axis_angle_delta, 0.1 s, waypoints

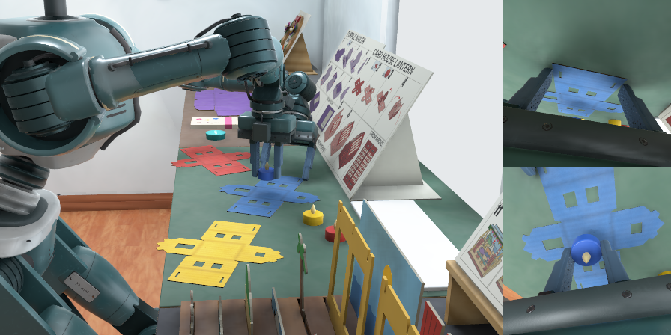R 412 78 50, 0 0 -100, 92 -39 0, 36. L 461 176 16, -23 -50 -84, 91 -42 0, 89. Base. Camera 294 -1165 462, 7 95 -31, 100 -7 0

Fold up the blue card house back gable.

right position: 0.1 0.0 0.0; rotation: -0.55 0.57 0.61 0.2; gripper: 2.6
left position: 0.1 -0.1 -0.6; rotation: 0.72 -0.58 0.38 0.3; gripper: 8.7
base: 0.0 0.0 0.0
